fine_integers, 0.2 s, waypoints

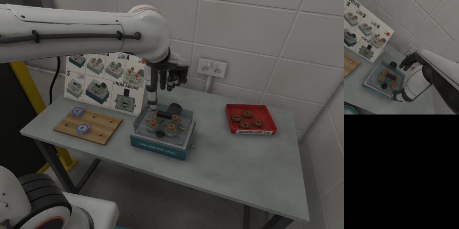R 466 -178 273, 0 0 -100, 99 -15 0, 90, tips 21 10 176, 34 122 178, 9 122 178, -14 57 94, -30 55 84. Base. Camera -69 -294 699, 72 10 -68, 18 -98 4
46582,-17791,27274,-23799,-20472,63,9032,2103,1017,17614,3375,12154,17816,866,12205,17756,-1400,5716,9375,-3013,5533,8446,0,0,0

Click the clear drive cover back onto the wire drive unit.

done
